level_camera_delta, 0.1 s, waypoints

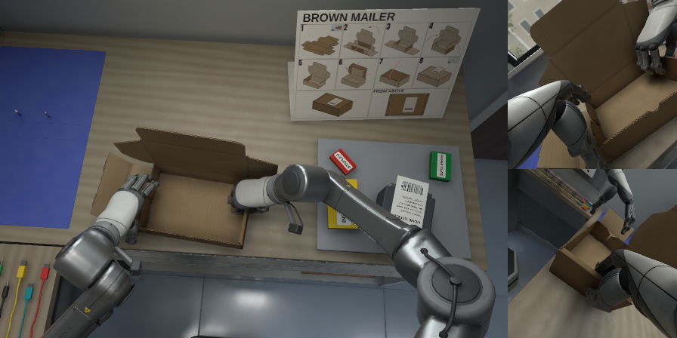R -8 982 237, -1 100 0, -99 -1 12, 3, tips 18 47 130, 25 66 134, 6 66 134, -12 65 132. L -250 924 217, 7 98 16, -24 17 -96, 104, tips 8 19 128, 25 -121 130, 7 -122 131, -11 -122 126. Base. Camera 1882, 0 94 33, 100 0 0

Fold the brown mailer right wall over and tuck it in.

R502505500500500498497t502526487i498481492m500491497r500494498 L492464495491516486500t500500501i500501500m500499499r500500500 B500500500
